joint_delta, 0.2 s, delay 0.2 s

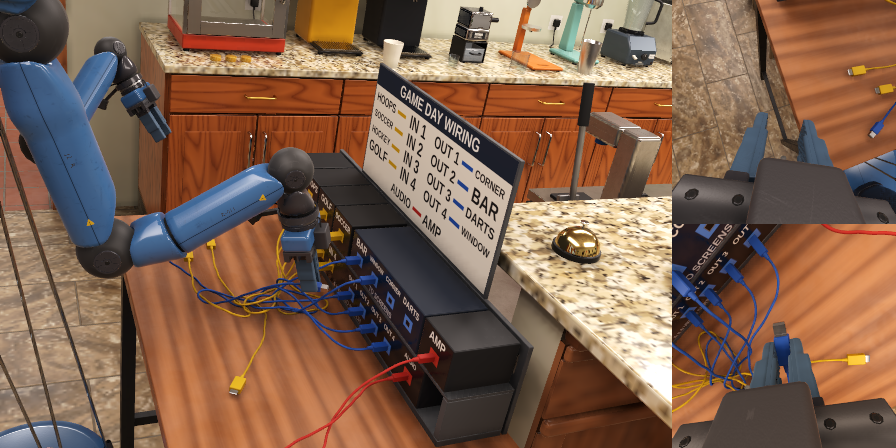R joints 7 11 112 1 -108 25, 531 -267 983, 27 -2 -96, -51 -85 -12, 14. L joints 57 2 118 40 -112 -65, 383 439 992, 52 -29 -81, -46 -89 2, 34. Torso joints 738. Base. Camera 79 -1300 1662, 38 81 -44, 92 -36 14

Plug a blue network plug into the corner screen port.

R512589374512517317486 B500500500
